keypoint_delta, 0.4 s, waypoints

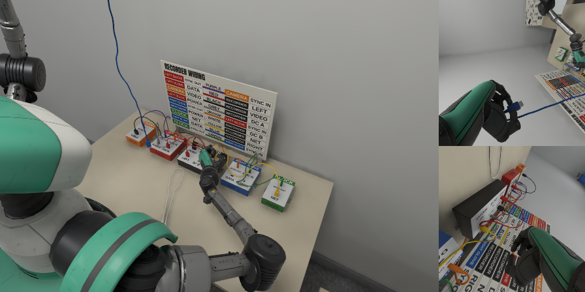R -11 760 727, 60 18 78, -79 0 61, 0, tips 18 36 106, 19 58 107, 6 44 74, -10 40 66, -21 39 60. L -291 150 706, 41 57 71, -87 -1 50, 5, tips 19 -32 107, 18 -60 108, 7 -45 63, -10 -44 56, -22 -42 51. Base. Camera 917, -1 70 71, 100 1 0

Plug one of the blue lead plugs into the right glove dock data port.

R500500500500500500500500500t500500500i500499501m500500500r500500499l500500500 L500500500504500497495500502t500492497i501508496m500500500r500500500l500500500 B500500500
